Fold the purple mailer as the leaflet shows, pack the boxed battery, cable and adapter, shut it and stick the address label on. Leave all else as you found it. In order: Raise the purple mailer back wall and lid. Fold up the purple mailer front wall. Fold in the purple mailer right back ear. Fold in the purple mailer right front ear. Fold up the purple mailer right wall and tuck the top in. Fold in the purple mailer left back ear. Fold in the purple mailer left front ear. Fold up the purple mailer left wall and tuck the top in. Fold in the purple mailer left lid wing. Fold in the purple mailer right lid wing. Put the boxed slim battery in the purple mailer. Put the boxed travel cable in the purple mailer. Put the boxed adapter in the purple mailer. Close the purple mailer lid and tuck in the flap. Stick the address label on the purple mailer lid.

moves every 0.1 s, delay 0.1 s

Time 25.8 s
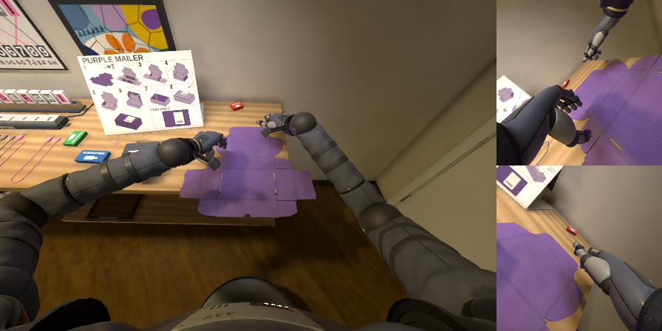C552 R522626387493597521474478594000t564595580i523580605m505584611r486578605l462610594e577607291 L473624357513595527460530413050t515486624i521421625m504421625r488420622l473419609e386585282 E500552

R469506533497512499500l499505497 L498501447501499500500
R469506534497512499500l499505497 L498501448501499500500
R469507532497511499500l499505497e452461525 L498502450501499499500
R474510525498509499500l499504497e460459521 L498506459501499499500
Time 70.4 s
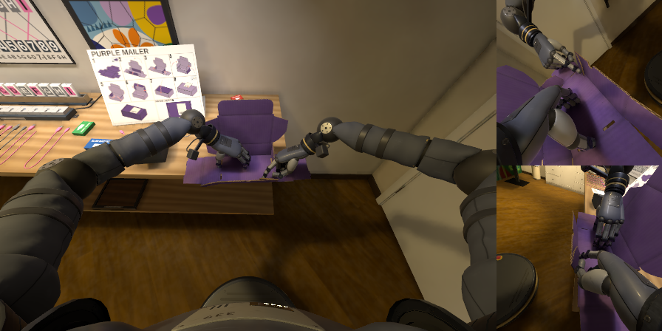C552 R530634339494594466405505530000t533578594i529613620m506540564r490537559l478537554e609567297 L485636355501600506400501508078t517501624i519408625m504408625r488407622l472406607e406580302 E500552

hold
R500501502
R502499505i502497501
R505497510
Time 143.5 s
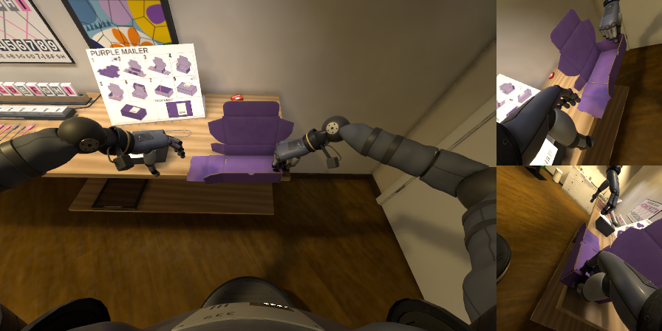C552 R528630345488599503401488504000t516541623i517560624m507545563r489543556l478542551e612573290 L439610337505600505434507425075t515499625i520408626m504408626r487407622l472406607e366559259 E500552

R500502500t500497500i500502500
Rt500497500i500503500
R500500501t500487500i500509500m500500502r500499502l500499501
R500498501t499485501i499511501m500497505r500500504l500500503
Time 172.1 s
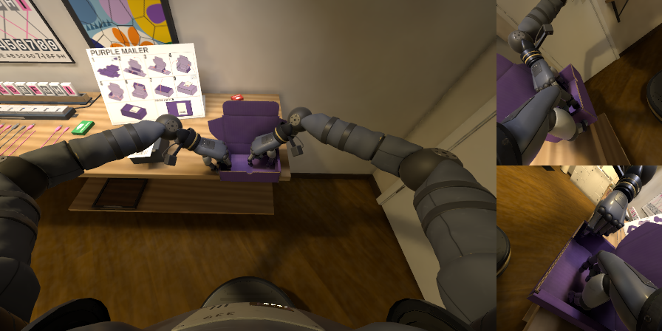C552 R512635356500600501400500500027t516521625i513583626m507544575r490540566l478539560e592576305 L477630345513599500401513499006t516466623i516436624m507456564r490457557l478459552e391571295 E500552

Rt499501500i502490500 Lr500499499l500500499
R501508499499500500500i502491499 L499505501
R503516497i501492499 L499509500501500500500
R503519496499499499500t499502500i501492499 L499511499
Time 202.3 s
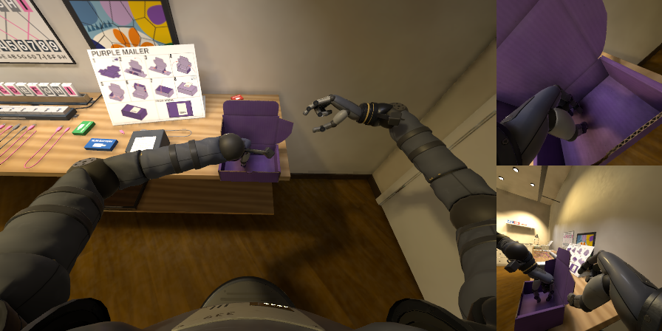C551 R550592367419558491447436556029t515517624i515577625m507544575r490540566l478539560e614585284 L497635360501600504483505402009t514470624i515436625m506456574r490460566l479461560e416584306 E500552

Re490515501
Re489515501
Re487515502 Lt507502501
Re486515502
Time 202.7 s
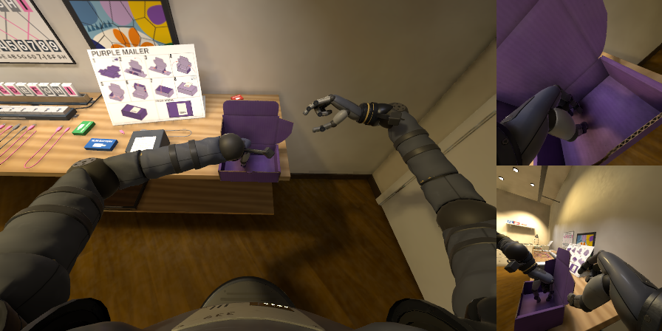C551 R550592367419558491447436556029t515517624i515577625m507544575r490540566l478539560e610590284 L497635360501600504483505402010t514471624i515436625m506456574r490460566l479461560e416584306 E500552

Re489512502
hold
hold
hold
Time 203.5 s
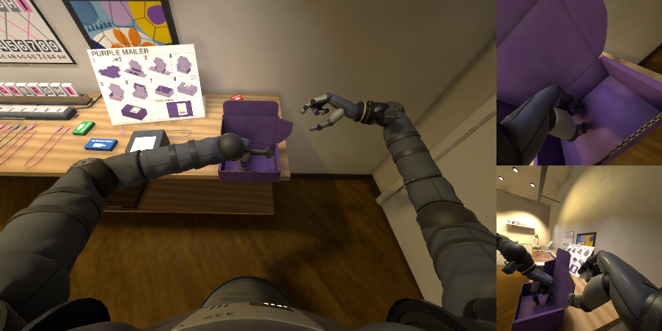C551 R547592368419558491448435556029t515517624i515577625m507544575r490540566l478539560e604595286 L497635360501600504483505402010t515471624i515436625m506456574r490460566l479461560e416584306 E500552

R464498513500501502500
R467500509 Lt507501502
R470502506
R472501505
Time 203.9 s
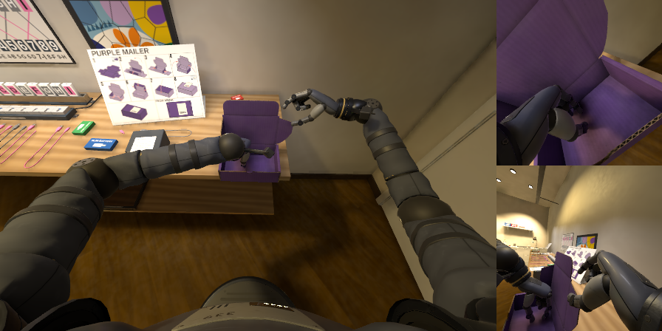C551 R532590373417556492450434556029t515517624i515577625m507544575r490540566l478539560e597597290 L497635360501600504483505402010t515471624i515436625m506456574r490460566l479461560e416584306 E500552

R478502503503499500500e492502504
R484502502507498501500e493502503
R492501502512497502500
R498501502516496502500 Lt507502500
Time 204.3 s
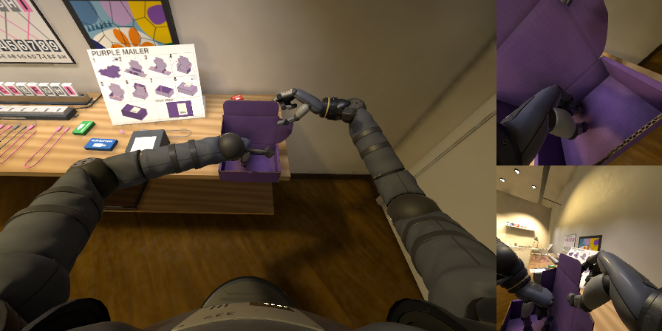C551 R522590373417556493449431552029t515517624i515577625m507544575r490540566l478539560e593598292 L497635360501600504483505402009t515470625i515436625m506456574r490460566l479461560e416584306 E500552

R500501501517495501500
R500501500517495501500 Lt507502500
R500501499517495500500 Lt506501500
R500502498517496499500
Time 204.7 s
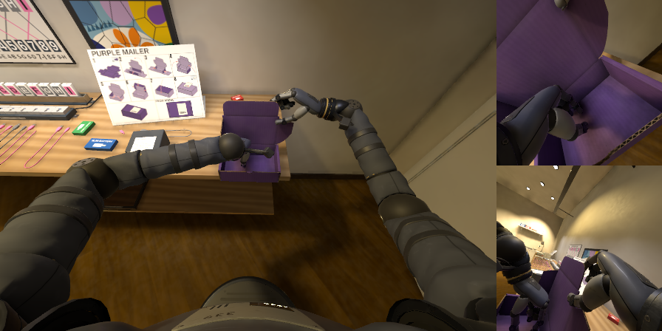C551 R521589372416555502448420529029t515517624i515577625m507544575r490540566l478539560e588600293 L497635360501600504483505402010t515471625i515436625m506456574r490460566l479461560e416584306 E500552

R500502498518497498500
R500502498518497498500t497500500
R500502498518498498500t495500500
R499503498518499497500
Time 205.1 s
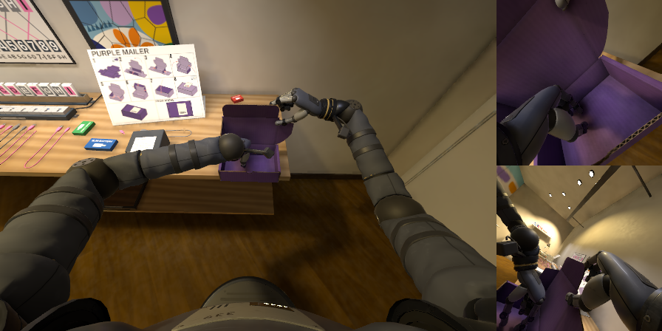C551 R521589370417555513445416505030t520516625i515577625m507544575r490540566l478539560e587602293 L497635360501600504483505402010t515471624i515436625m506456574r490460566l479461560e416584306 E500552

R499504498518500497500t492501499
R499505498518501497500t489500499e504506493
R499506498519502497500t487500499e504507491
R499508499519503498500t486500499e502509489 Lt506502502
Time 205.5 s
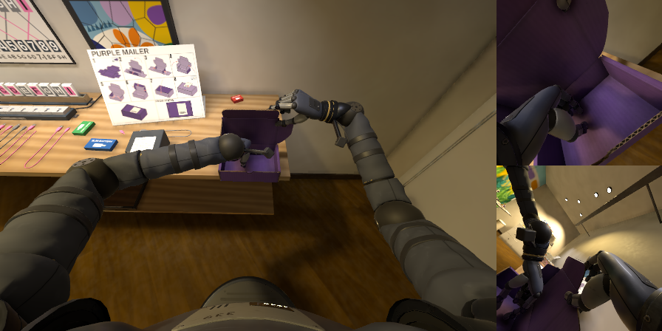C551 R520590368420552529442421481028t522517624i514577625m507544575r490540566l478539560e588605289 L497635360501600505483505402009t515470624i515436625m506456574r490460566l479461560e416584306 E500552

R499512499518504498500t485499500i502500501
R499516500516505499500t485498500
R499520501511505500500t486496499
R498523503505506501500t487494499i503498500 Lt506505502
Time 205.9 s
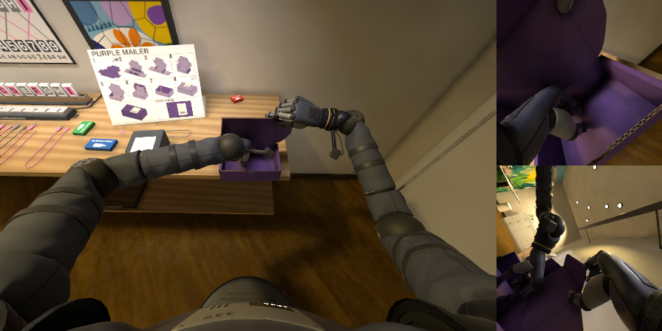C551 R521593367423543547439428466024t515523624i514579626m507544575r490540566l478539560e588611283 L497635361501600505483505402007t515468624i515436625m506456574r490460566l479461560e416584306 E500552

R497523505497507502500t490490500
R497521506490509502500t494488501i503497500 Lt506506502
R498517506487511500500t497488501
R498513505486512498500t500489501i503495500 Lt506507501
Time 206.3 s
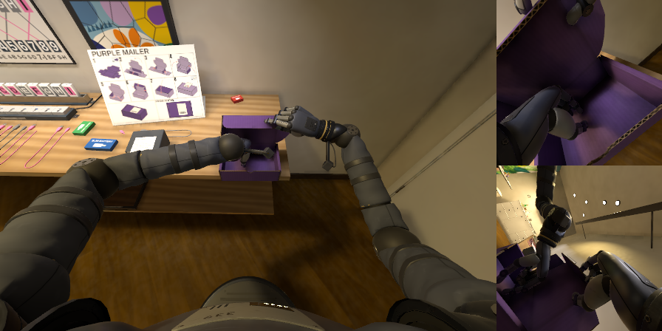C551 R520598367426542553439425475026t507521623i515580626m507544575r490540566l478539560e587614278 L497635361501600505483505402007t515468624i515436625m506456574r490460566l479461560e416584306 E500552

R499511504486513497500t502492500 Lt505507501
R500511502487514497500t506501500i501497500
R501510501487514496500t507512499i500493499m500500498r500500499l501500499 Lt505507502
R501510501487514496500t506513499m500500497r500500497l501501498 Lt505507502
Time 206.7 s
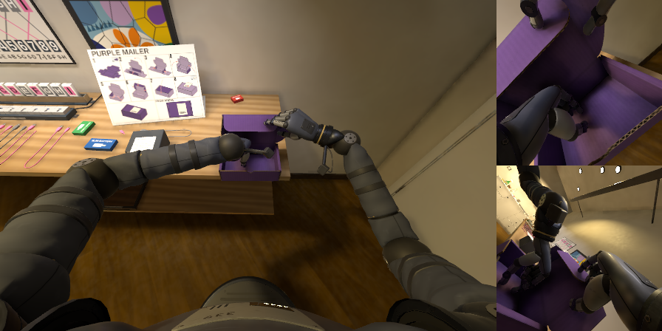C551 R521601367438554557435424501037t509511624i516581626m507544575r490540566l478539560e592615272 L497635360501600505483505402008t516469624i515436625m506456574r490460566l479461560e416584306 E500552

R501509503487515496500i500490499m500500497l501500497
R501508505488515497500t502504500m500500497r500500497e518487501 Lt504508502
R500506509490513497500t501494501i499498500m500500502r500500502l500500502
R500506512492510498500t500493501r500500502l500500502 Lt504509502
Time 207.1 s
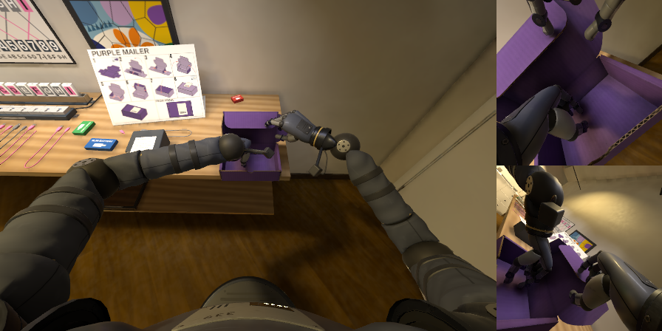C551 R521604367453567558434430528023t515523623i516578625m507544571r490540563l479539557e600611271 L497635361501600505483505402008t516469624i515436625m506456574r490460566l479461560e416584306 E500552

R500506513494507499500
R501506512i499497500r500500502l500500501 Lt503509502
hold
Ri499496500r500500501 Lt503510502
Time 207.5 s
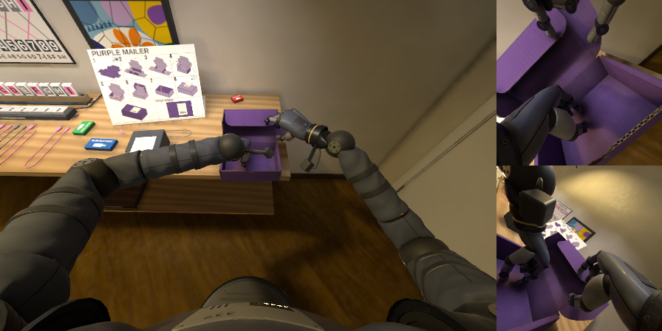C551 R521605370460572557436434539030t515517624i515580625m507544574r490540565l479539559e598611273 L497635361501600505483505402008t516470624i515436625m506456574r490460566l479461560e416584306 E500552

R501503504
Ri499496500
Ri500496500 Lt503510503
Ri500496500 Lt502510503
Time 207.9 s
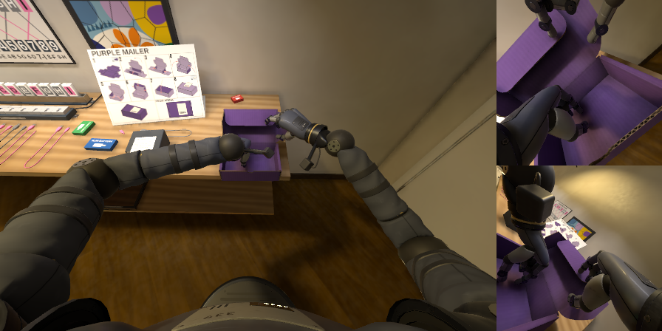C551 R521605371460572557436434539030t515516624i514578625m507544574r490540566l479539560e598611273 L497635361501600505483505402009t516470624i515436625m506456574r490460566l479461560e416584306 E500552

R501502500i500496500
R500500497498501500500
R500496490497501500500i500496500 Lt502511502
R500491484496501500500
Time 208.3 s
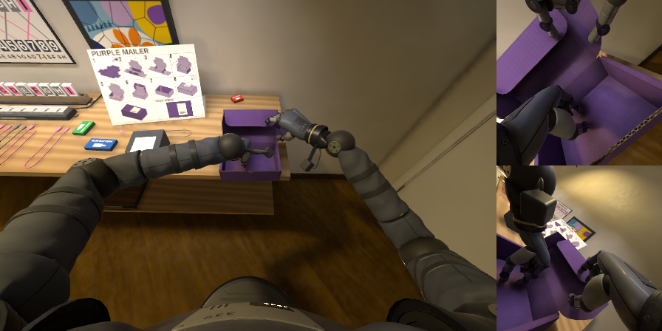C551 R521605370461573556436434540029t515516624i515577626m507544574r490540566l479539560e598611272 L497635361502600505483505402009t515470625i515436625m506456574r490460566l479461560e416584306 E500552

R500487482494502500500
R500482484493504501500
R505478490491508502500i500499499
R513476497490511503500i500500499
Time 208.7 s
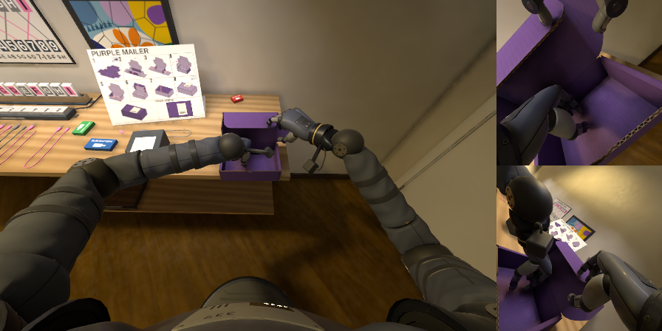C551 R522597360463577552439438549028t515516624i515574626m507544574r490540566l479539560e598612270 L497635361501600505483505402009t515470625i515436625m506456574r490460566l479461560e416584306 E500552

R525480503491512504500i500502500 Lt502511501
R535488508492513505500i500503500
R542497509493513506500
R544503509495513507500
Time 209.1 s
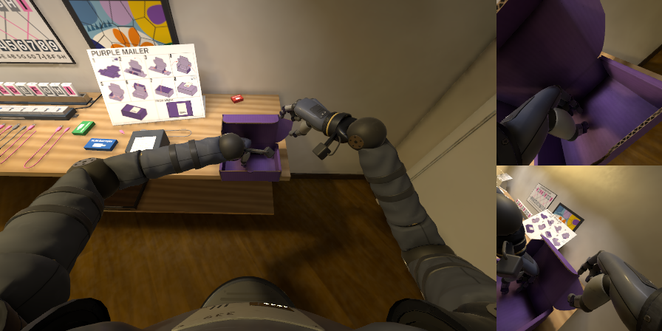C552 R534589361466581548454441567029t515516624i515576625m507544574r490540566l479539560e601611269 L497635360502600505483505402010t515471624i515436625m506456574r490460566l479461560e416584305 E500552

R537505508497510505500
R525504506498507503500
R513503505
R504503503499501501500
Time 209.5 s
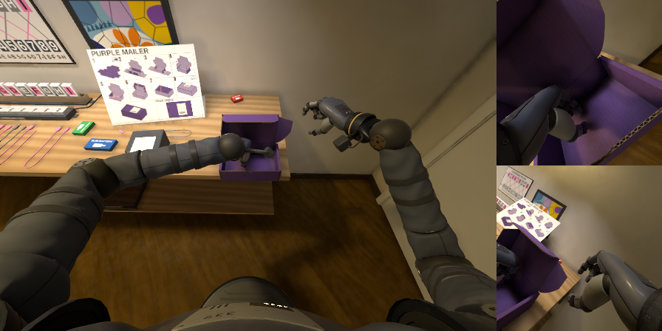C552 R548590363467581549468442575029t515516624i515577625m507544574r490540566l479539560e604611264 L497635361501600505483505402010t515471624i515436625m506456574r490460566l479461560e416584305 E500552

hold
Lt502511503
Lt502510503
hold
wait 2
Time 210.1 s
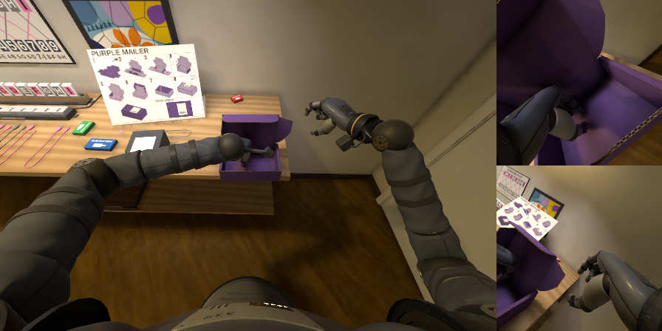C552 R548591363467581549468442575029t515516624i515577625m507544574r490540566l479539560e604611264 L497635361502600505483505402009t515470625i515436625m506456574r490460566l479461560e416584305 E500552

hold
R500510507501502500500t500505500i500496500
R501519513503504500500
R502530520505506501500t500505500i500496500
R502537524506508501500
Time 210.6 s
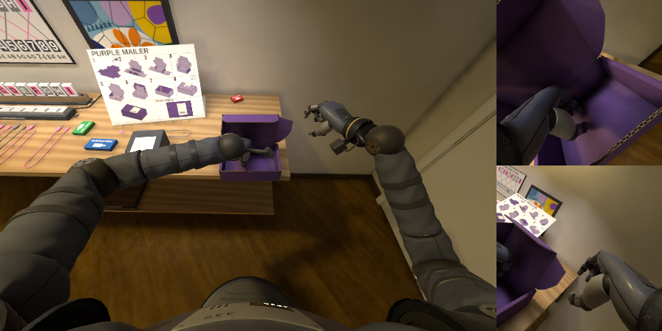C552 R548597367469578554473438574023t515521624i515573625m507544574r490540566l479539560e600615262 L497635361501600505483505402009t515470625i515436625m506456574r490460566l479461560e416584305 E500552

R496537521505507501500t501507499i501494499m500500499r500500498l500500499
R487531515504505501500t500501500i500499500m500500501r499500500l501500500 Lt502511501
R479523507t501506499i501494499m500500499r500500499l500500499
R475516500t499500500i500501500m500500501r500500501l500500501
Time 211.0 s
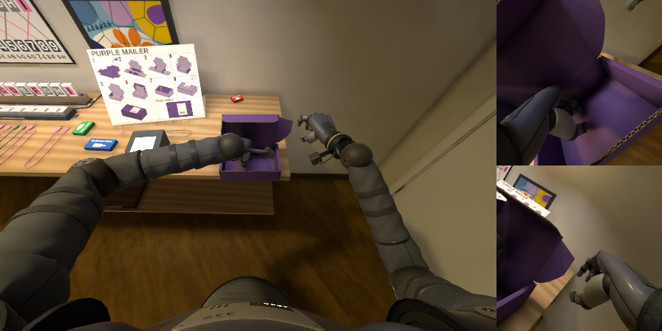C552 R544610373472574561479433572017t515524624i515570625m507544574r490540565l479539559e589622259 L497635360501600505483505402010t515471624i515436625m506456574r490460566l479461560e416584305 E500552

R479512493t500498501i500501501
R484509486i499503501
R487507478t500497500e487510478
R487506473e489510475 Lt504509503
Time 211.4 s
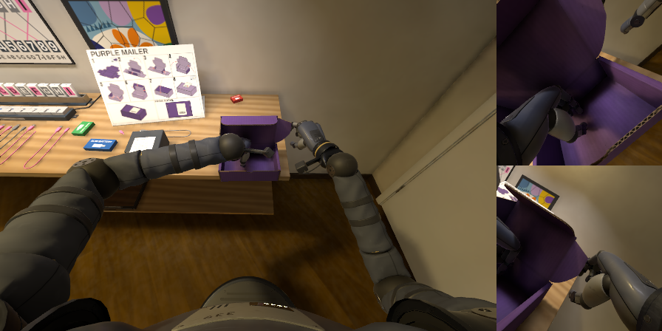C552 R537613367472574562480433571021t515523625i514573625m507544574r490540566l478539560e582626253 L496635361501600505483505402010t512471623i515436625m506456574r490460566l479461560e415584305 E500552

R481504476e487509479 L497517498
R477504482i502498500e482508485 Lt506509503
R473504491i502498500e477507494
R471503500i501498500e480504504
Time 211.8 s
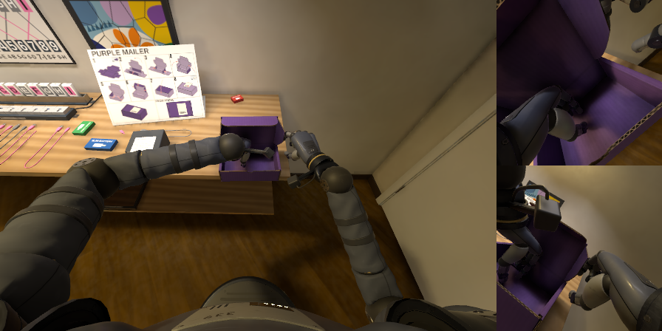C551 R530613358472574562480433571021t515522624i515572625m507544574r490540566l478539560e578629247 L497635361501600505483505402009t514470624i515436625m506456574r490460566l479461560e416584306 E500552

R471502510e490500516 Lt506509502
R475502519e497496524
R481502522e497495525
R486502522e498495522
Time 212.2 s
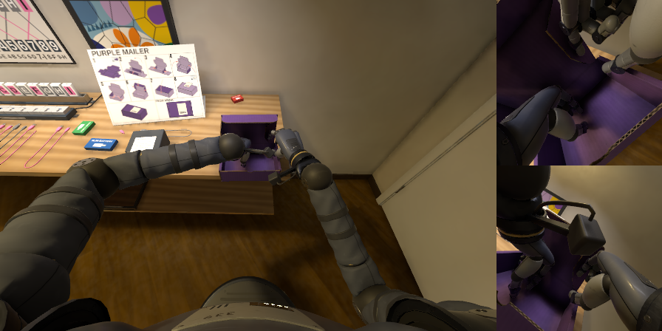C551 R519613363473574561479433572019t515522624i515569625m507544574r490540566l478539560e572630252 L497635361501600505483505402009t515470624i515436625m506456574r490460566l479461560e416584305 E500552

R492502516500500500500e499496515
R498502510i500502501
R500502505i500503501
Ri500504501 L500518498
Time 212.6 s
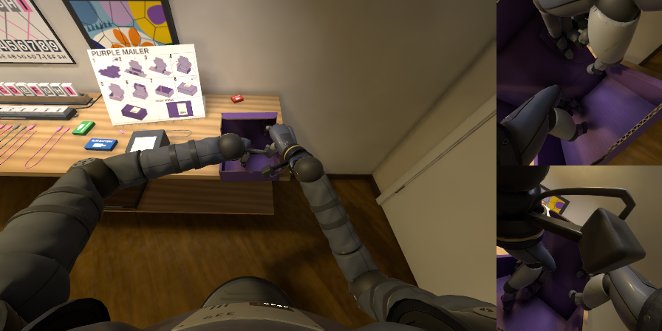C551 R516613367473574561479433571019t515522624i516568625m507544574r490540566l478539560e571628258 L497635361501600505483505402009t515471624i515436625m506456574r490460566l479461560e416584305 E500552

hold
Ri499505501
Ri499506501
hold
Ri499506500
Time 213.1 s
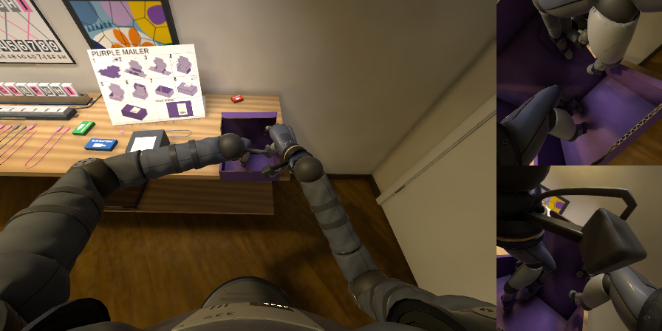C551 R516613367473574561479433571019t515522624i515569626m507544574r490540566l478539560e571628258 L497635361501600505483505402010t515471624i515436625m506456574r490460566l479461560e416584306 E500552

hold
R502502499 Lt506508502
R504502493
R508502486
R512501480
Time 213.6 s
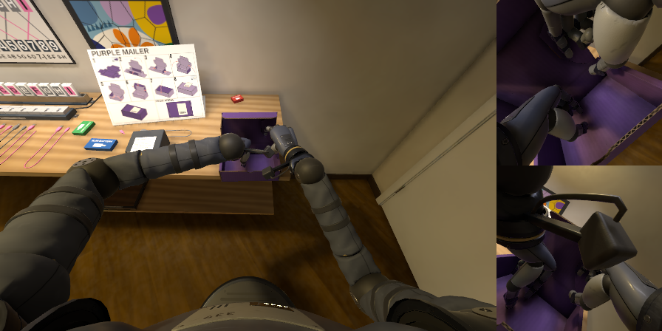C551 R517613364473574561479433571022t515522624i515574626m507544574r490540566l478539560e573629255 L497635361501600505483505402010t515471624i515436625m506456574r490460566l479461560e416584305 E500552

R517501480
R522500483i500501500 Lt506507502
R526498488i500498500
R528498491i500497500
